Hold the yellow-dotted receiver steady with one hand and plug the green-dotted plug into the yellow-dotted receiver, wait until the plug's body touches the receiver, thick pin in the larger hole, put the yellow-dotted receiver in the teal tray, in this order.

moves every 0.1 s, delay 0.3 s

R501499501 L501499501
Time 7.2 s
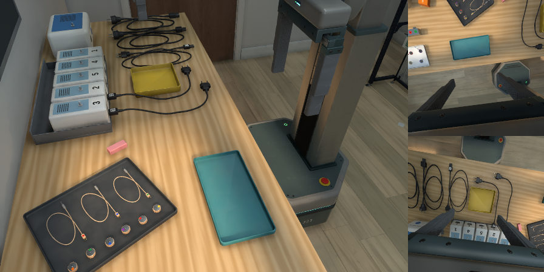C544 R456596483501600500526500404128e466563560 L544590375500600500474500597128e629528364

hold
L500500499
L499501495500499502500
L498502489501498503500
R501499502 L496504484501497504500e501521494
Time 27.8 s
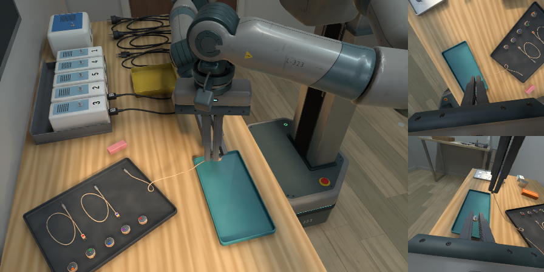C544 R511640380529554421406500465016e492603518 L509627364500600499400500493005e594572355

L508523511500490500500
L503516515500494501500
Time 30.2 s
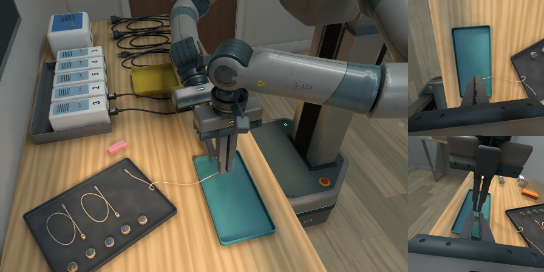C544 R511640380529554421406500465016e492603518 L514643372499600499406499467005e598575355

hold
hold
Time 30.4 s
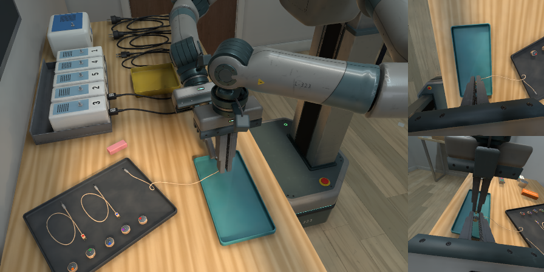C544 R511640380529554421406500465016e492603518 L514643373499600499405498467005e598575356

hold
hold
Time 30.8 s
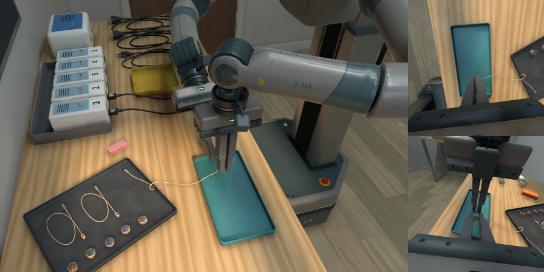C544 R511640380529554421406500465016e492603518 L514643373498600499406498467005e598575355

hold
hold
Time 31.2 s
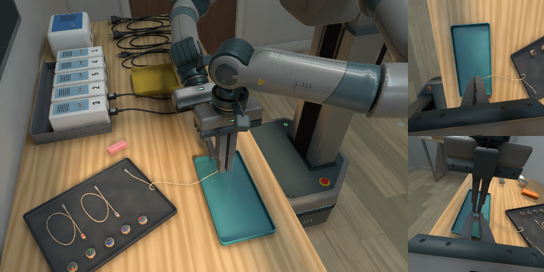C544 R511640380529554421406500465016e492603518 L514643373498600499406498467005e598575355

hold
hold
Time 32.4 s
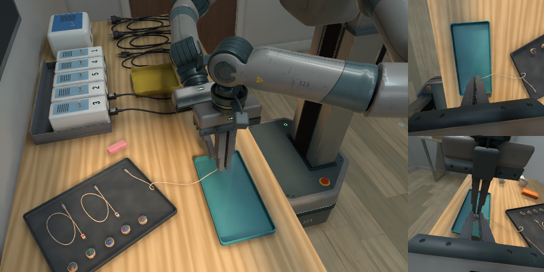C544 R511640380529555422406500465016e492603518 L514643374498600499406498467005e598576356

hold
hold
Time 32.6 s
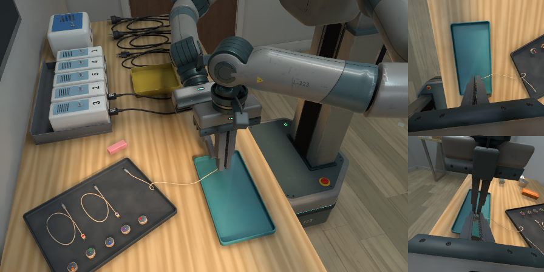C544 R511640380529555422406500465016e492603518 L514643374498600499406498467005e598576356

hold
hold
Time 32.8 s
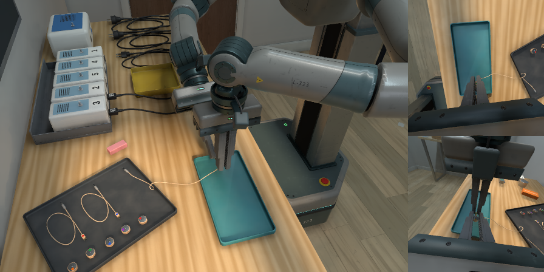C544 R511640380529555422406500465016e492603518 L513643374498600499406498467005e598576356

hold
hold
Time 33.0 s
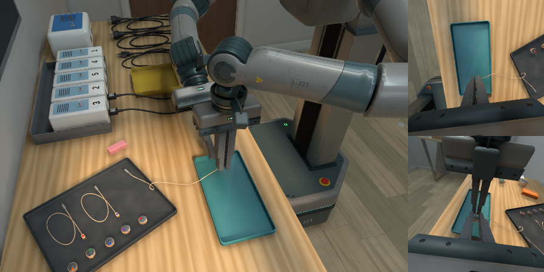C544 R511640380529555422406500465016e492603518 L513643374498600499406498467005e598576356

L500499503
L500499504
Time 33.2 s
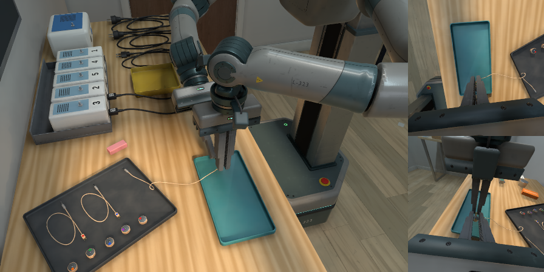C544 R511640380529555422406500465016e492603518 L513643374498600499406498467005e598576356

L500499505
L500499505
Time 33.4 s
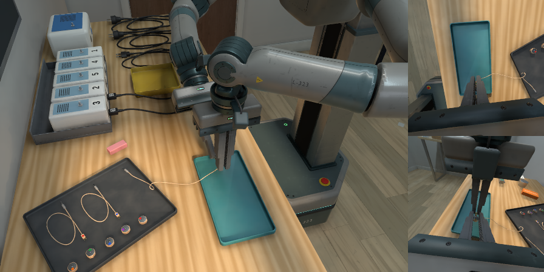C544 R511640380529555422406500465016e492603518 L513643374498600499406498467005e598576356

L499499505
L499499505
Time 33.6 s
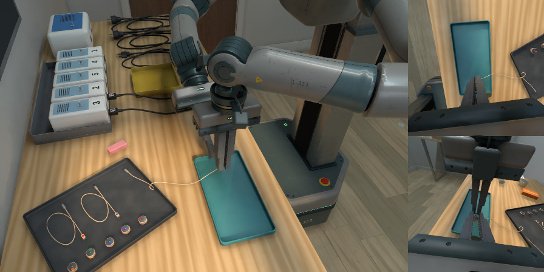C544 R511640380529555422406500465016e492603518 L513643375498600499406498467005e597576356

hold
hold
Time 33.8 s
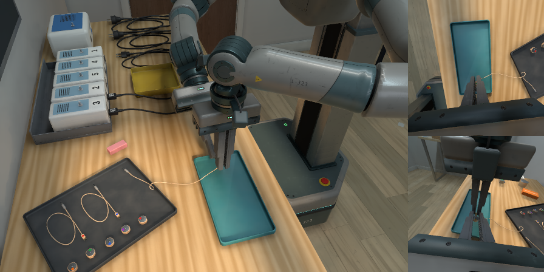C544 R511640380529555422406500465016e492603518 L513643375498600499406498467005e597576356

L501499501
L502499499
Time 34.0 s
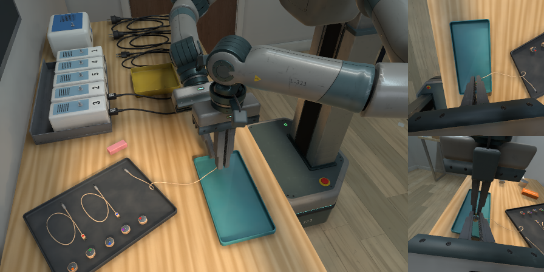C544 R511640380529555422406500465016e492603518 L513643376498600499406498467005e597576356

hold
hold
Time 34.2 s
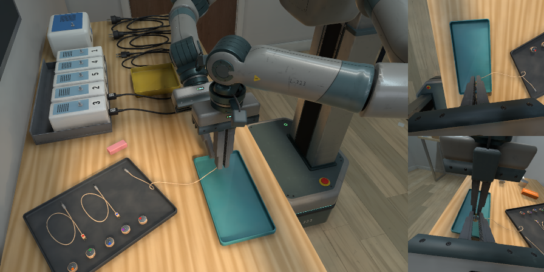C544 R511640380529555422406500465016e492603518 L513643376498600499406498467005e597576356

hold
hold
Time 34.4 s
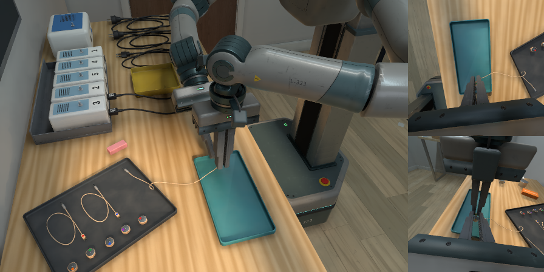C544 R511640380529555421406500465016e492603518 L513643375498600499405498467005e597576356

hold
hold
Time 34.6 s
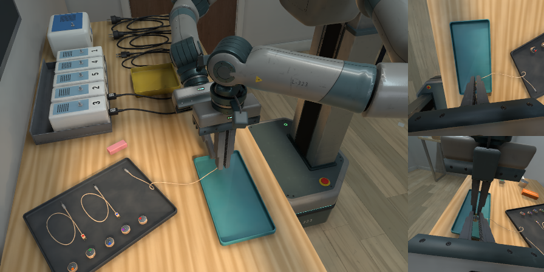C544 R511640380529555421406500465016e492603518 L513643375498600499405498467005e597576356

hold
L501499500500500500514
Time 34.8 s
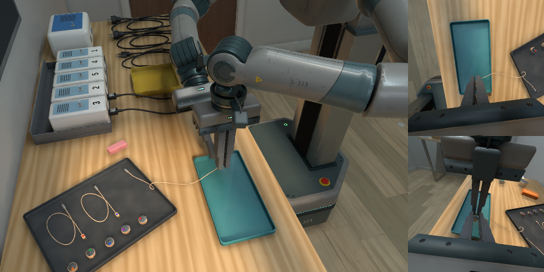C544 R511640380529554421406500465016e492603518 L513643375498600499406498467005e597576356

L501499500500500500509
hold
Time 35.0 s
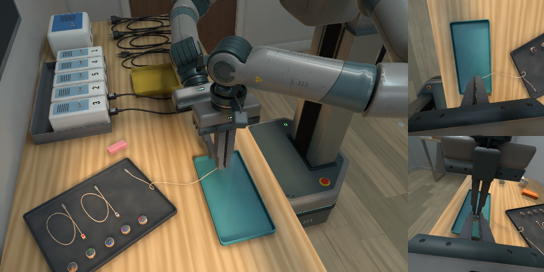C544 R511640380529554421406500465016e492603518 L513643375498600499406498467005e597576356

hold
hold
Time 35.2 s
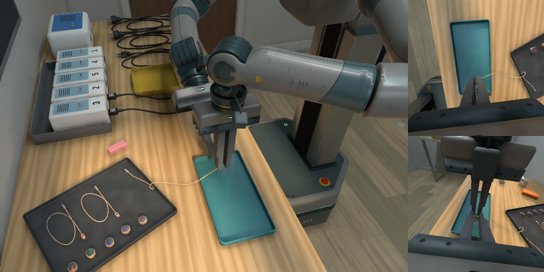C544 R511640380529554421406500465016e492603518 L513643375498600499406498467019e597576356

hold
L502491499
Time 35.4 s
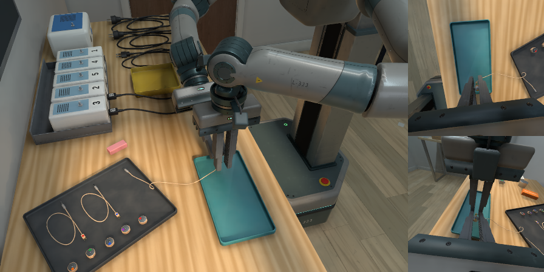C544 R511640380529554421406500465016e492603518 L513643375498600500406498467014e598576356

L503483496
L505472490
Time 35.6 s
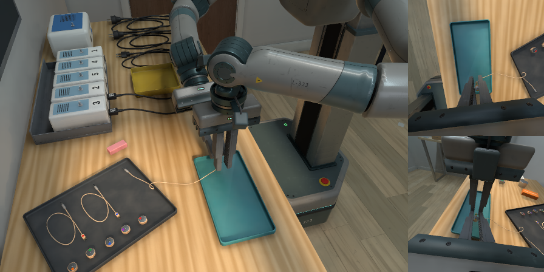C544 R511640380529554421406500465016e492603518 L513643375498600500406498467014e598576356

R502499501 L506466485
R505501501 L508459479
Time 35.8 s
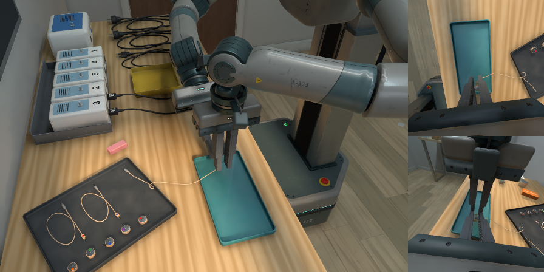C544 R511640380529554421406500465016e492603518 L514642374498600499406498467014e598575355

R509504502501500500500 L510455474
R509510502 L512454472
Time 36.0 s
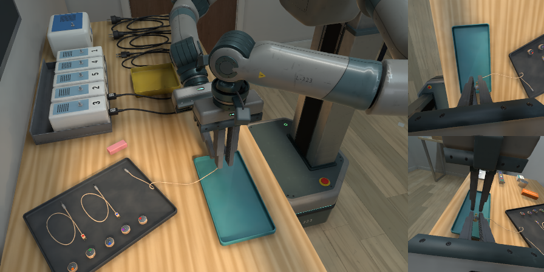C544 R511640380529554421406500465016e492603518 L514637372498600499405498467014e599573355

R507515502 L511457473e506487499
R503518502 L510464477e505487499
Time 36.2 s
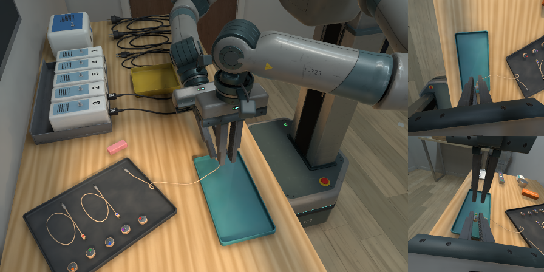C544 R512640380529554421406500465016e492603518 L515631369498600500405498467014e600572355

R502515501 L507472482e500492500
R501511501 L505483490
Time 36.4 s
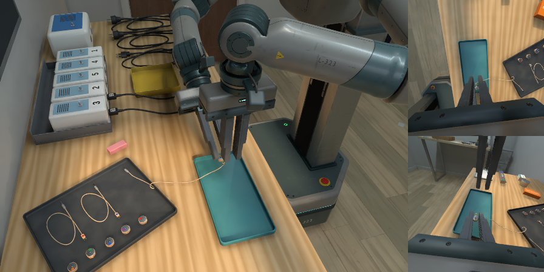C544 R514643380529555422406501465016e493605518 L518621363498600500406498467014e603568355

R501508501
L501497500
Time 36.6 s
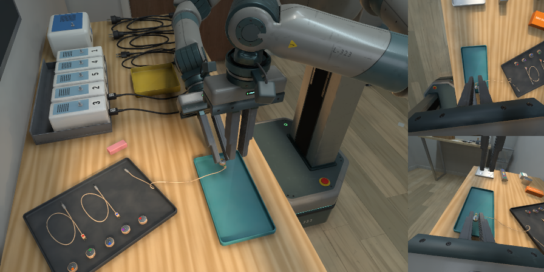C544 R514646380529555422406501465016e494607518 L519615359498600500406498467014e604566355

hold
hold
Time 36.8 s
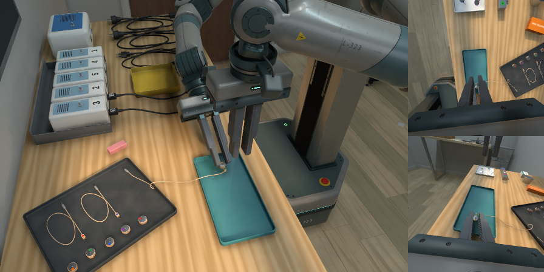C544 R514648380529555422406501465016e495608518 L520613357498600500406498467014e604566355

hold
R501498501500500500515
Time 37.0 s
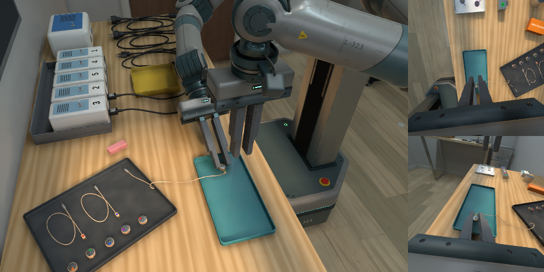C544 R514649380529555422406501465016e495608518 L520612357498600500406498467014e604566355

R501498501500500500511
hold
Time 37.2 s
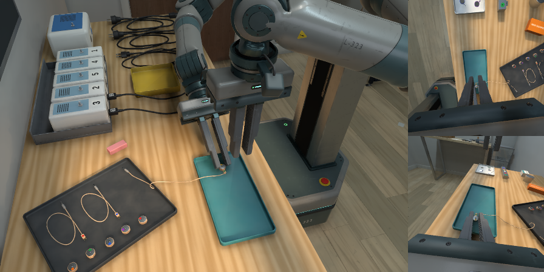C544 R514649380529555422406501465016e495608518 L520612357498600500406498467014e604566355

hold
hold
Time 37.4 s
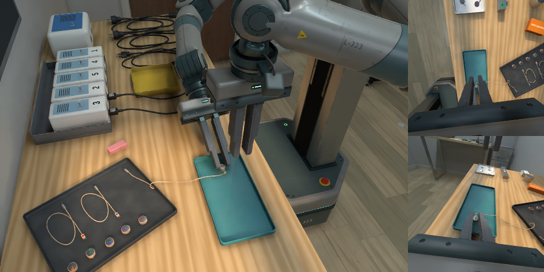C544 R514649380529555422406501465018e495608518 L520612357498600500406498467014e604566355

hold
R500492505
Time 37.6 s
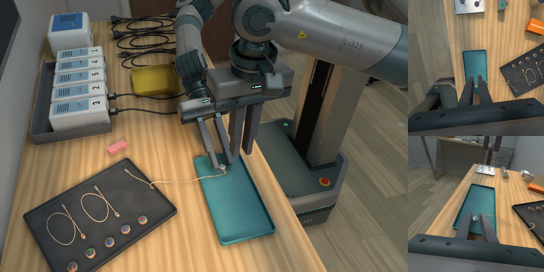C544 R514649380529555422406501465027e495608518 L520612357498600500406498467014e604566355

R499483508
R496473513
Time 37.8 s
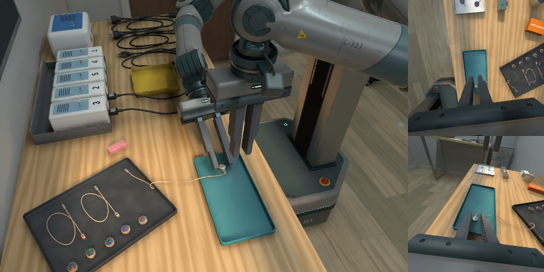C544 R514649380529555422406501465027e495608518 L520612357498600500406498467014e604566355

R495466517
R494461522e478480518
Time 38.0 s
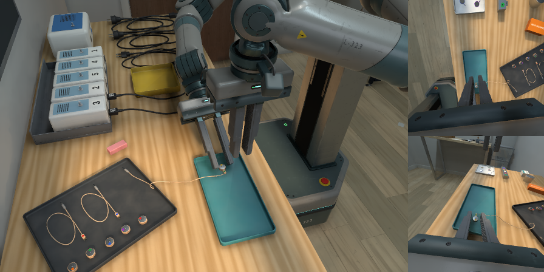C544 R514648380529555422406501465027e494607519 L520612357498600500406498467014e604566355

R494459523
R494463522
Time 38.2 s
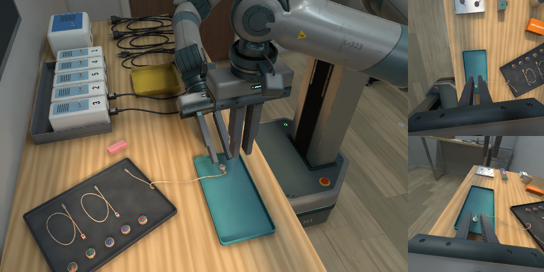C544 R513643382529555422406501466027e491605522 L520612357498600500406498467014e604566355

R495471518
R498482512
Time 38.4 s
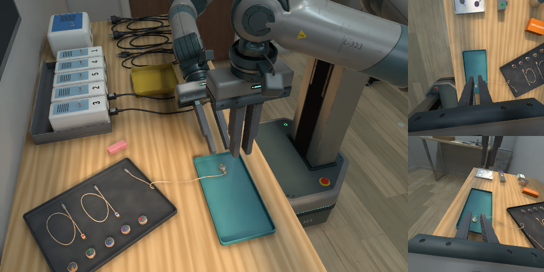C544 R512638385529555422406501466027e489603523 L520612357498600500406498467014e604566355

hold
R501497502
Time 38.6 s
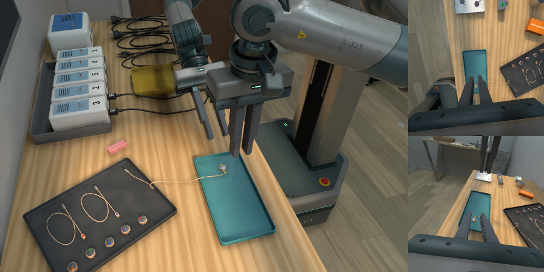C544 R511630390529555422406500466027e483598528 L520612357498600500406498467014e604566355

hold
hold
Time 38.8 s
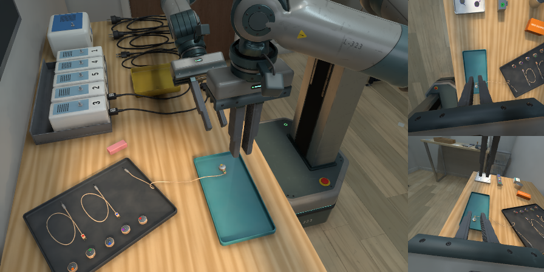C544 R510627392529555422406501466027e483597529 L520612357498600500406498467014e604566355

hold
hold
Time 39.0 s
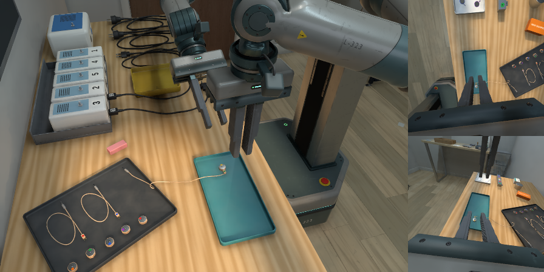C544 R510627392529555422406501465027e483597529 L520612357498600500406498467014e604566355

hold
hold
R500499501
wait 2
R501499501
hold
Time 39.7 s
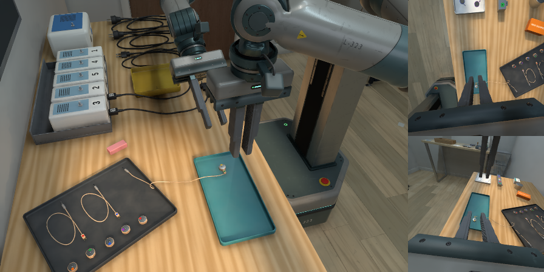C544 R510627392529555422406501465027e483597529 L520612357498600500406498467014e604566355

hold
hold
